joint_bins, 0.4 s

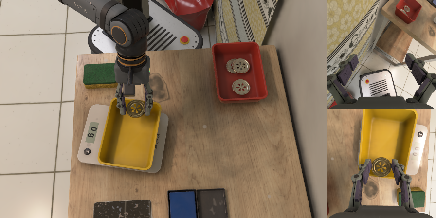R joints -5 41 97 23 -78 56, 458 -469 96, 24 -28 -93, -76 -65 0, 49. L joints -61 -13 137 37 -44 -39, 282 112 132, 65 -37 -66, -22 -93 31, 106. Torso joints 795. Camera 801 -722 959, -30 31 -90, 74 67 -1

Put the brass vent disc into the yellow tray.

151 129 94 134 137 106 95 128 129 128 128 128 128 255 128
